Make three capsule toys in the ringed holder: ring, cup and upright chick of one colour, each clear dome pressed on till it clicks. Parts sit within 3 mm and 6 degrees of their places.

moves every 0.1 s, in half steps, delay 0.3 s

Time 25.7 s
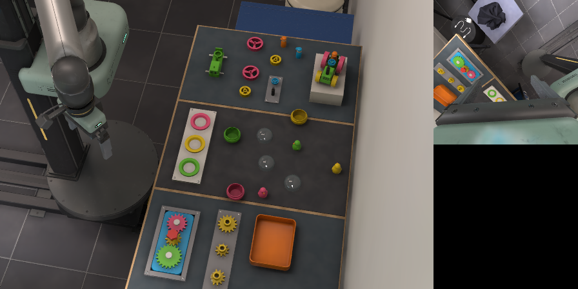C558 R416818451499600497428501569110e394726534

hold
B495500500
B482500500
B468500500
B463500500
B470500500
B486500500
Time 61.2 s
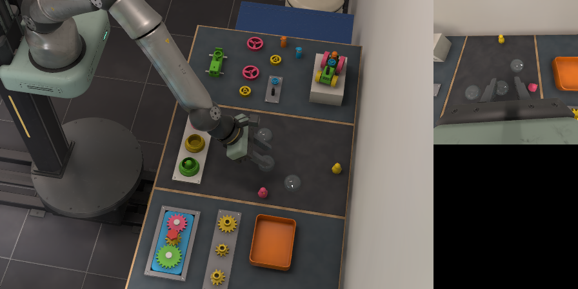C558 R528862467567574496493501400037e435760513

R602500497498500496500
R598500495
R590502494500500498500
R576510498
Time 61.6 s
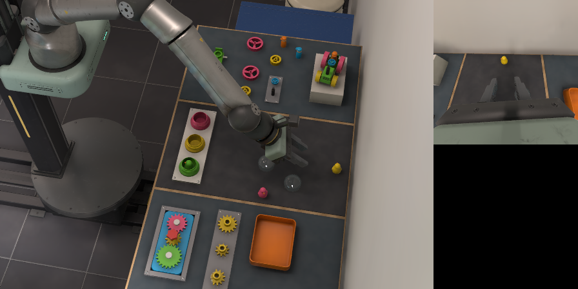C558 R551862466568573496494500400037e449775518

R556514498
R532516498
R512516499
R504510500
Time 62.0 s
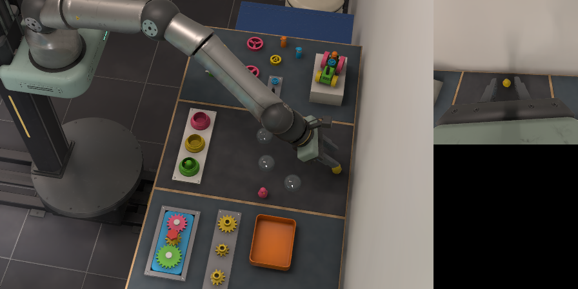C558 R568864466568573496495500400037e458794518

hold
hold
hold
R498510500
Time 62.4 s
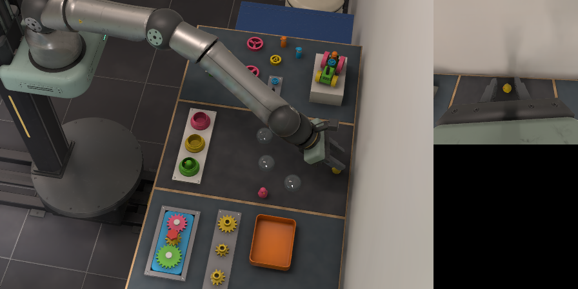C558 R569866466568573496494500400037e459797518

R498522502
R500526502
R500522500
R500516500
R500512500
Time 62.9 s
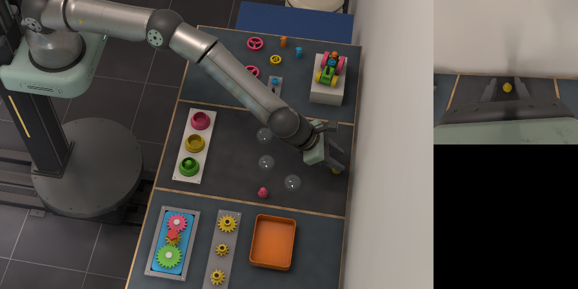C558 R569869466568573496494500400037e459799518

hold
hold
R500500500500500500474
hold
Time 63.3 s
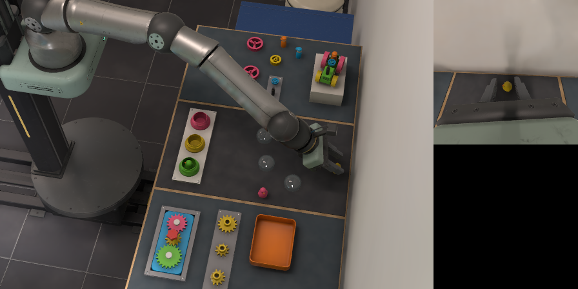C558 R569873466568573496494500400037e459801517

hold
hold
hold
hold
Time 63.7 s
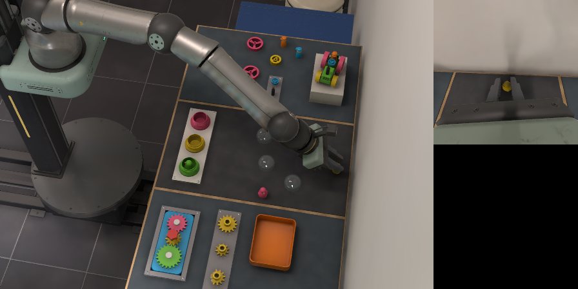C558 R569873466568573496494500400018e459801517

R498482500
R492462501
R467448508500498500500
R439446513e462388506
R415462517500496500500
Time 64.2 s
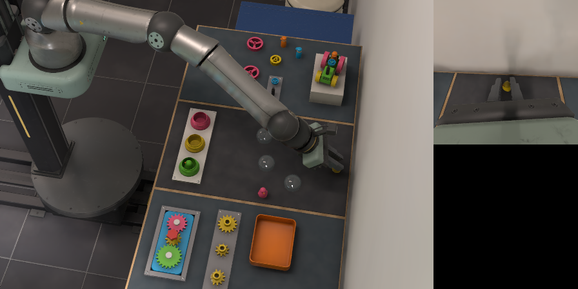C558 R569869466568573496494500400018e458797518

R402486521500494502500
R398498525502494502500
R396500526502492502500
R394502524500492502500
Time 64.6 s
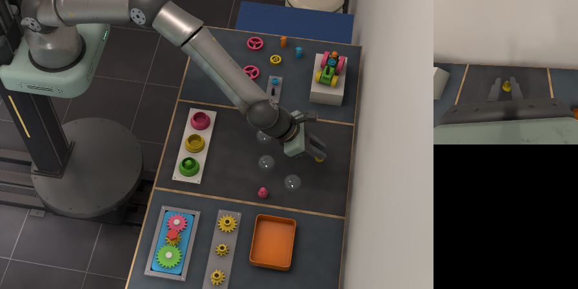C558 R551861470569572498497499400018e448773518

R396502524500492500500
R396502524500490500500
R396502524502490502500
R396500524502492502500
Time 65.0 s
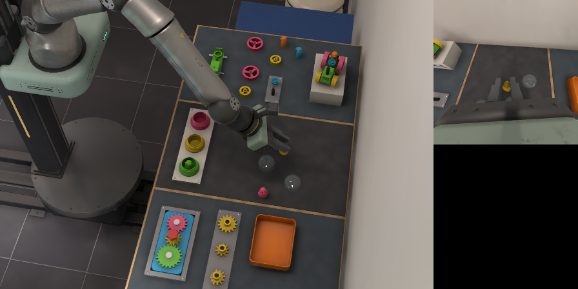C558 R528860475569572501502499400018e433757514

R396502524500492500500
R396502522500492500500
R398502521502492502500
R402504521502492502500
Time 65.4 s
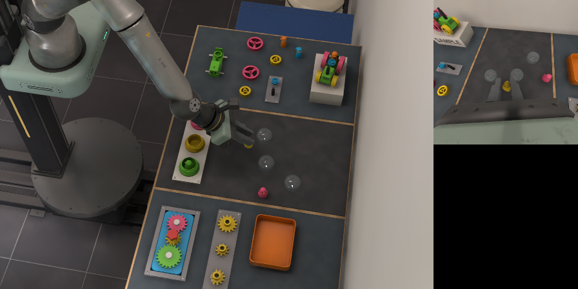C558 R505860481569573506509499400018e420748513

R407506518500494500500
R425510516500496500500
R443514512
R466518506
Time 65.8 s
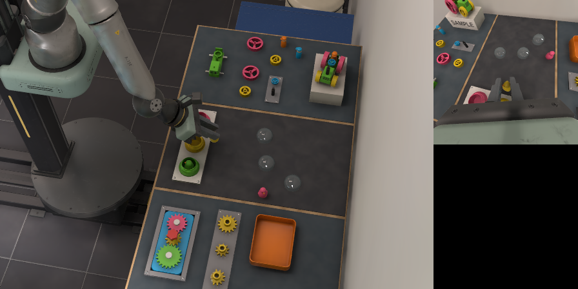C558 R483861485568573509514500401018e410741514

R486516502
R496510500
hold
hold
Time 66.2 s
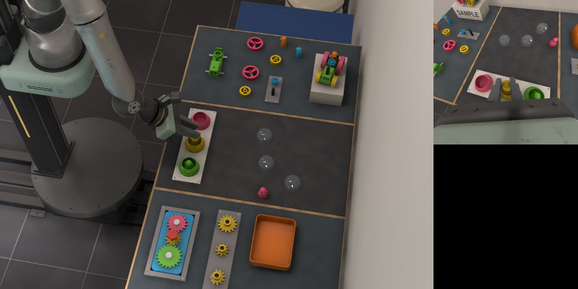C558 R475864487568573510515500401018e408741513

R500502498500498500500
hold
hold
R500508502
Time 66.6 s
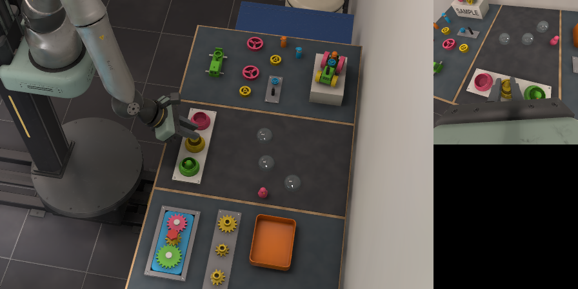C558 R475865487568573511516500401018e408741513

R502518500
R502522500
R500520500
R498514500
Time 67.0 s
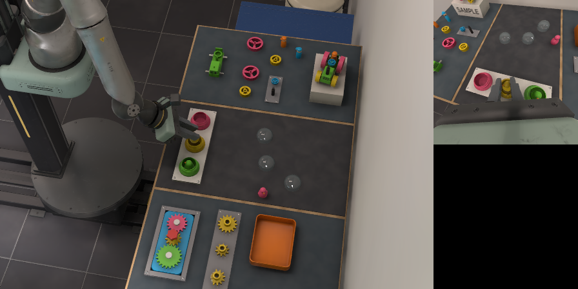C558 R475867487568573511516500401018e409743511

R500508500
R500504500
R500502500
hold
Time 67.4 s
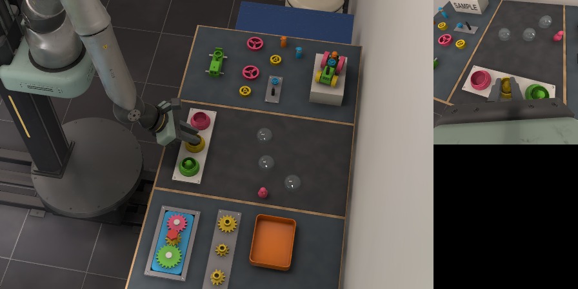C558 R475870487568573511516500401018e411745509

hold
R500500500500500500510
R500500500500500500509
hold
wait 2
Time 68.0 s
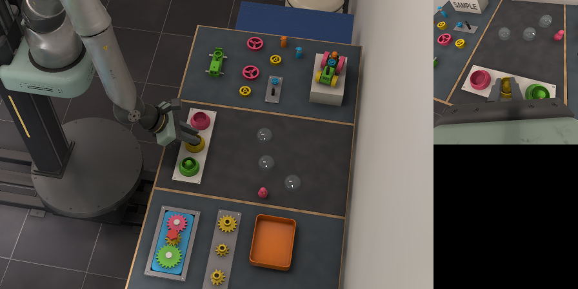C558 R475870487568573511516500401028e411745509

hold
R504484498
R509470491
R531464474
R555468454500498502511
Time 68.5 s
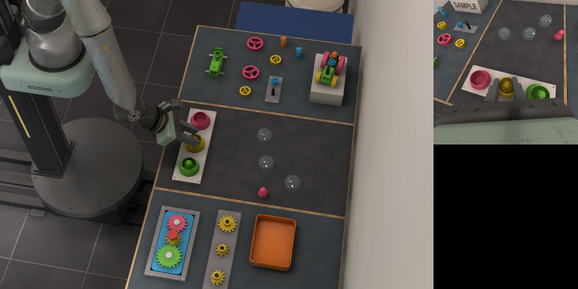C558 R475869487568573511516500401027e411744510

R568480442500496502500
R574492437500496500500
R575498433500494500500
R575500433498494502500
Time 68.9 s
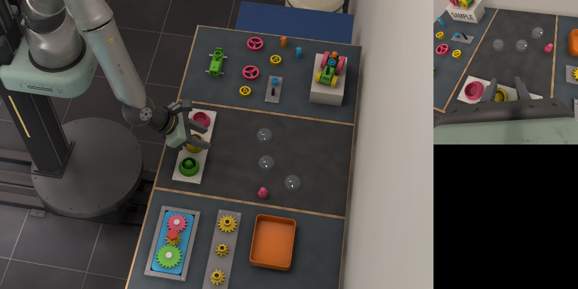C558 R486862478567573512517500402038e413745510

R575500435498496502500
R574500437500494500500
R570502438500494500500
R564504445498496502500
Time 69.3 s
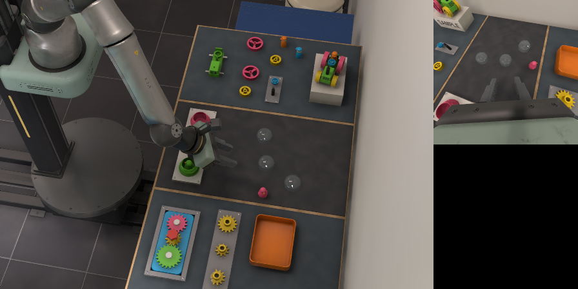C558 R503862463565574515522500402038e423755505

R553508456
R539512468500498500500
R522516479
R509516491
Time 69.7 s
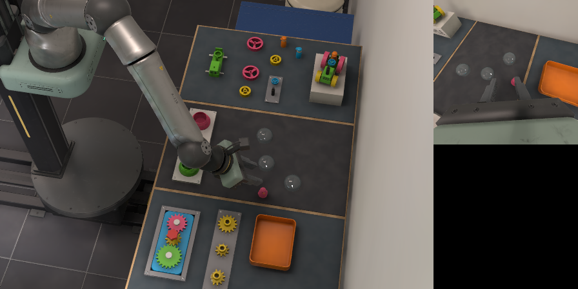C558 R517863452563576517526500403038e433769500

R502510498498500498500
hold
hold
hold
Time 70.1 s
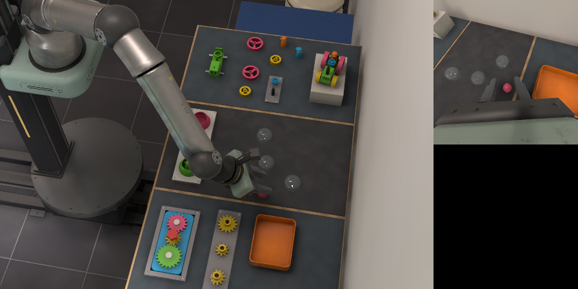C558 R520866449563575517526500404038e435774498

R500510498
R500520496
R502526498
R502524500
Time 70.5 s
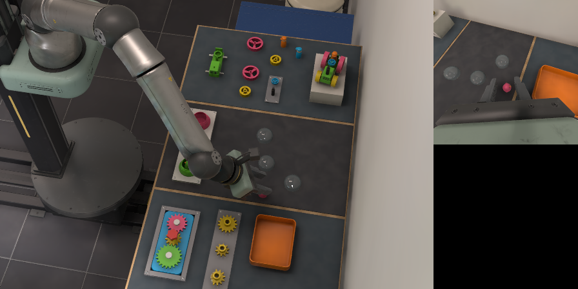C558 R520867449564575517526500404038e435774498

R500516500
R500510498
R500506500
hold
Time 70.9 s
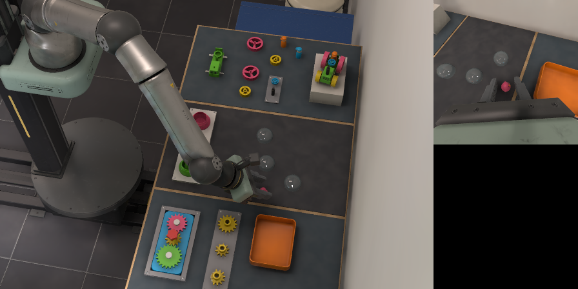C558 R520872448564575517526500404038e435777497

hold
R500500500500500500474
hold
hold
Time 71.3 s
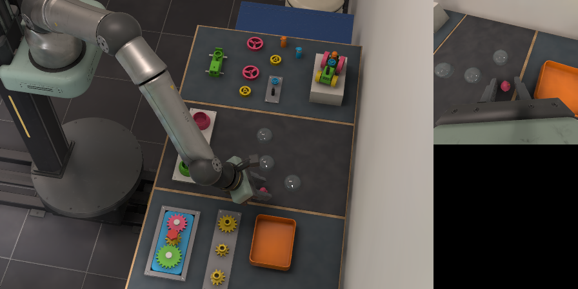C558 R520872448564575517526500403038e435778496

hold
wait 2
R498484502
R495464507
R481448526
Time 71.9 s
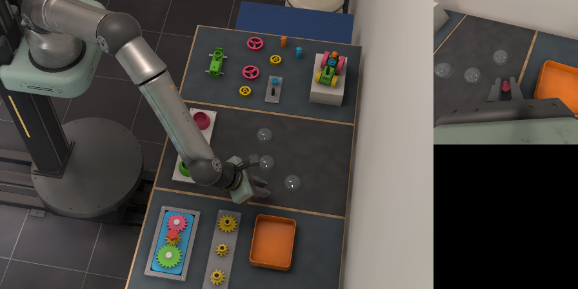C558 R520873448564575517526500403018e435778496

R467446548
R453462566
R444484577502498502500e457432529
R441496583502496502500
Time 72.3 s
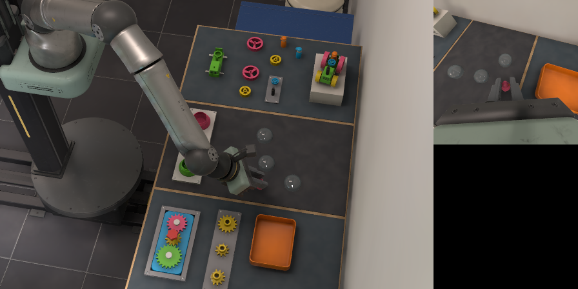C558 R516863454564575517526499403018e432766502

R439498583500496500500
R439500585
R439500581
R441500583502496502500
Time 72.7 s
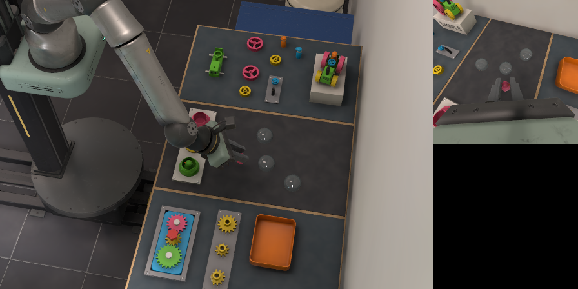C558 R503860472564575518528500404018e422752508

R441502583
R444504579
R448504572500498500500
R456508559
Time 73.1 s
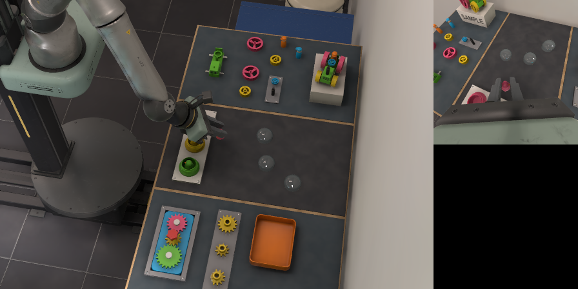C558 R489860490563575519529500404018e413743515

R469512544
R483516526
R493516511
R498512502
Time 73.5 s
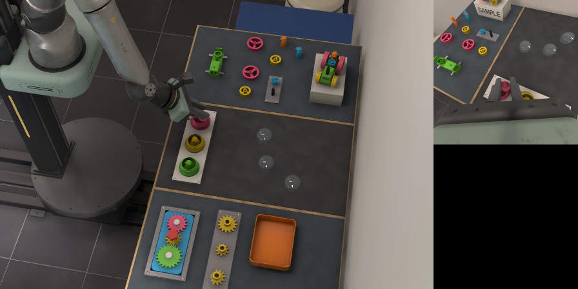C558 R479862504563575519530500404018e409738519

hold
hold
hold
R500510500
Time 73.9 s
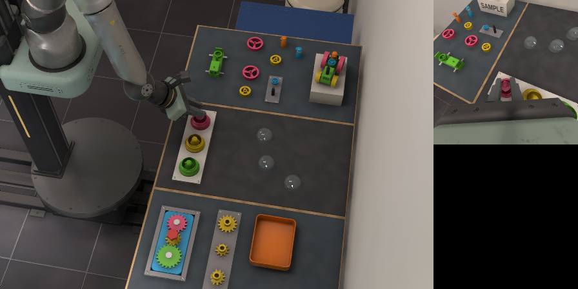C558 R478864505563575520530500405018e410739518

R500518500
R500522500
R500520500
R500514500
R500508500
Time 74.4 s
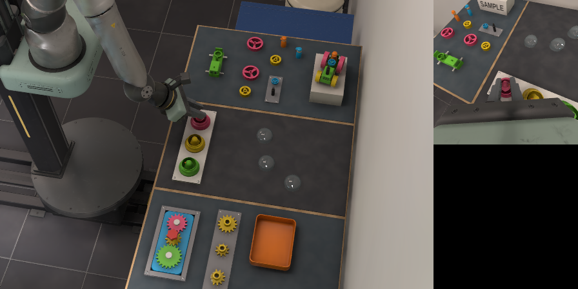C558 R478867505563575520530500405018e412741516

R500504500
hold
hold
R500500500500500500510
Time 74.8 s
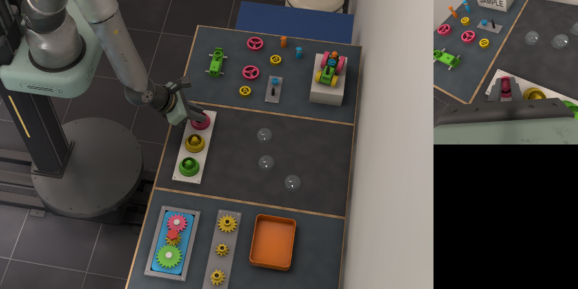C558 R478870505563575520530500405018e413743515

R500500500500500500509
hold
hold
hold
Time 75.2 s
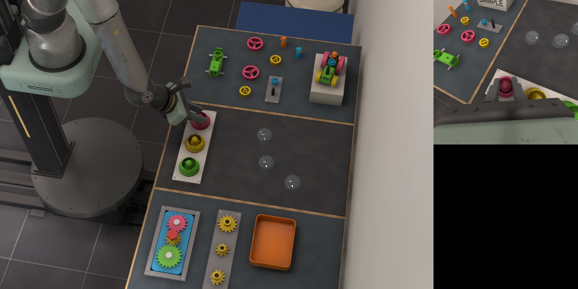C558 R478870505563575520530500405027e413743515

hold
R504486500
R514472496
R539470490
R566474483500504502539
R584484479498506504500
R590494478498506504500
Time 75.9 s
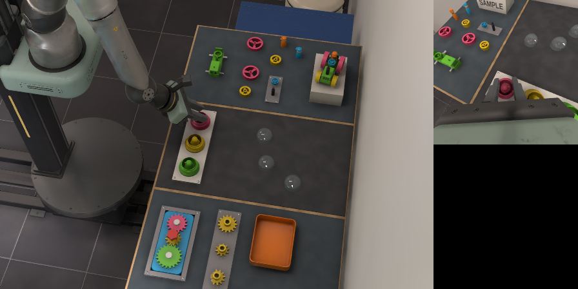C558 R481866504563575520530500405027e412741517

R594498475498508504500
R592500476498508502500
R584502477498508502500
R576504477498506504500
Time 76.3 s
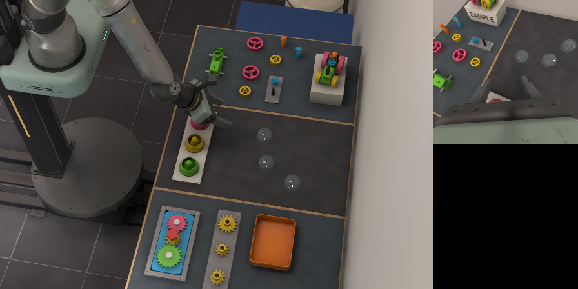C558 R500863500561577517526500403066e421745518

R563508483498506502500
R545512489500506500500
R525514493500504500500
R510514497
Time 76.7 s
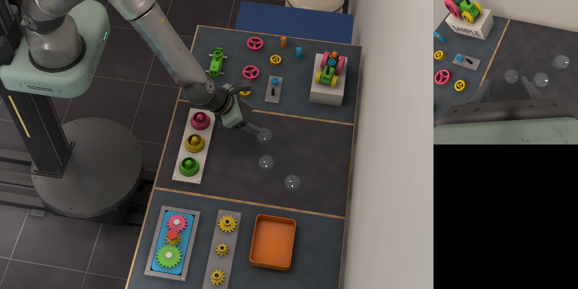C558 R518864495560579513521500402066e431752520

R502510498
hold
hold
hold
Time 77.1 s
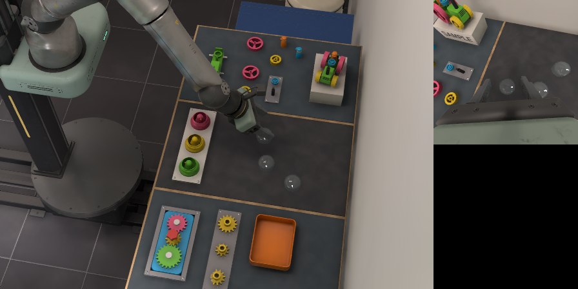C558 R523867494560579512519500402066e434755519

R500516500
R500532500
R500538500
R500536500
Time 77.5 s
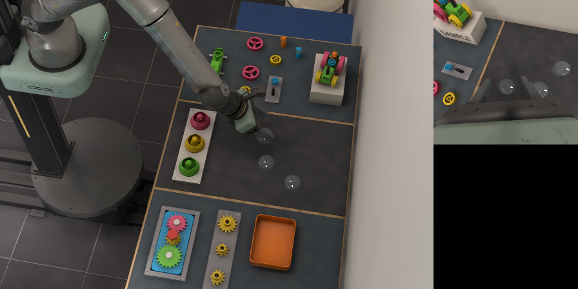C558 R523869494560579511519500402066e434756518

R500528500
R500516500
R500506500
R500502500
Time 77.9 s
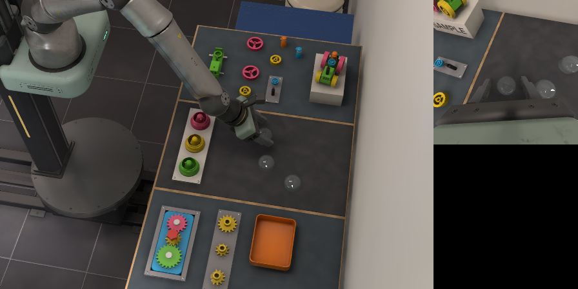C558 R523876493560579511519500402066e436760514

hold
R500500502500500500474
hold
R500500500
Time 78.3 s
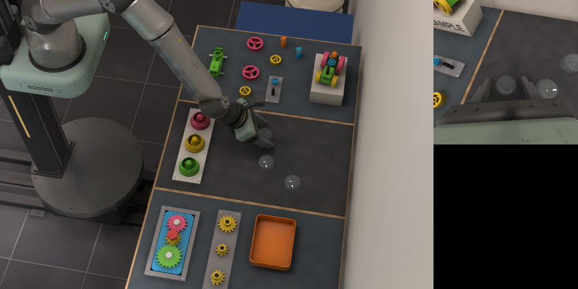C558 R523877493560579511519500402066e437761514

hold
hold
hold
R498482500
R494462503
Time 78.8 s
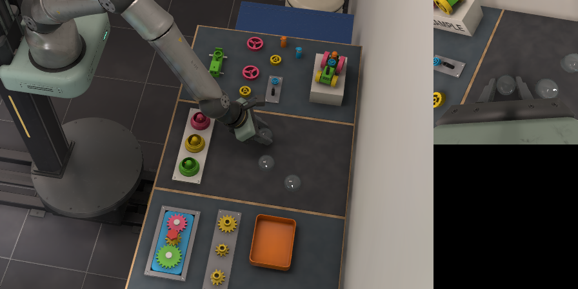C558 R523877494560579511519500402043e437761514

R477442507500498500500
R455434511
R428450518500498500500
R408476524500496502500
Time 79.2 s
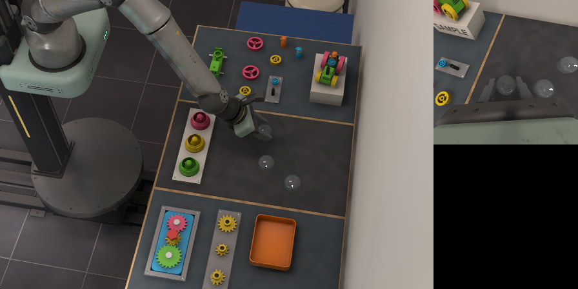C558 R520870494560579512519500402043e433755517

R402492527500494502500
R401500529
R404504527502496500500
R412506524502494500500
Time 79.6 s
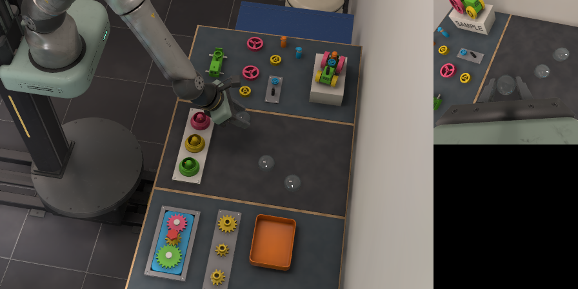C558 R502862499559579513521500402043e420744521

R428510518
R445514516500498502500
R469518510
R486518504500498500500
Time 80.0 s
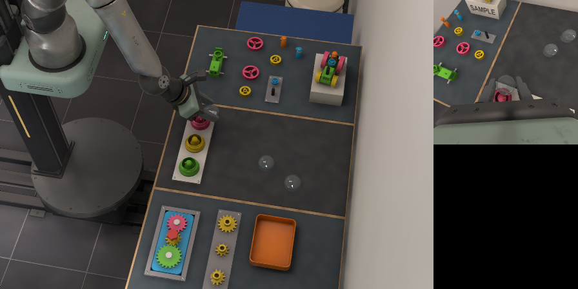C558 R483863504559579515524500403043e411738522

R496512500
hold
hold
hold
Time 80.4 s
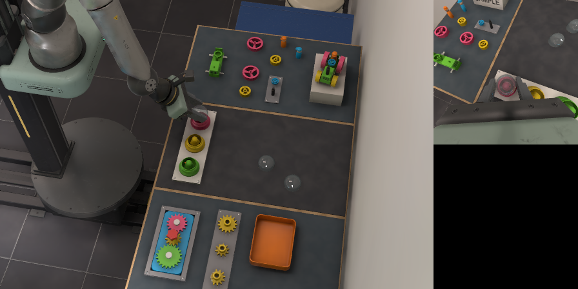C558 R478866505559579515525500403044e411739520

hold
R500510500500500500490
R500522500
R500522500e508512481
R500514500
hold
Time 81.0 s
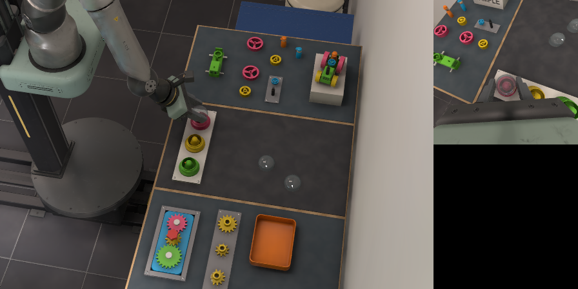C558 R478868505559579515525500403045e413740519

R500502500
hold
hold
R500506500
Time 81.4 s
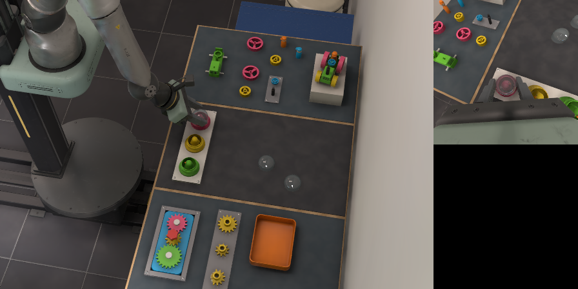C558 R478871505559579515525500403045e413741517

R500512500
R500514500
R500518500
hold
hold
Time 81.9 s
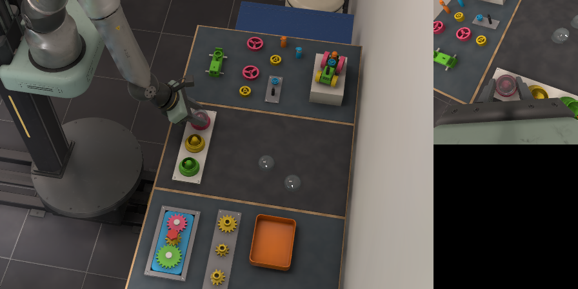C558 R478871505560579516525500403045e414742516

R500510500
R500504500500500504515
R500502500
hold
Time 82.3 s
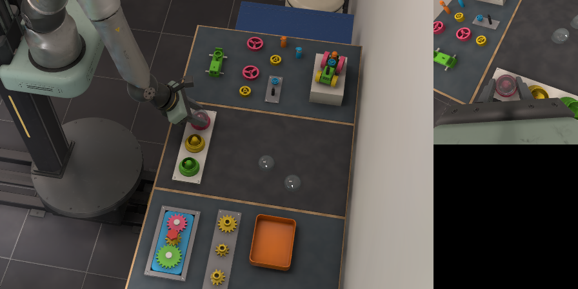C558 R478871505560578516525500403045e414742516

hold
hold
hold
R500482500
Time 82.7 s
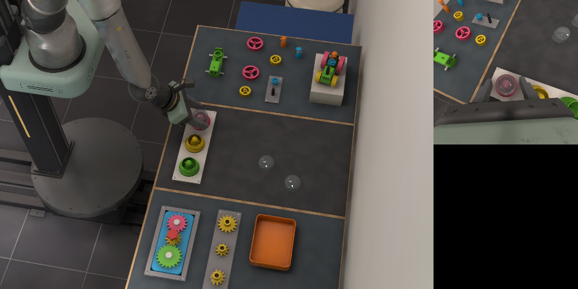C558 R478872505559579516525500403060e414742516

R504462496
R522446483500504500500
R545440467500506500506
R565456451500506500500
R578480439500508500500
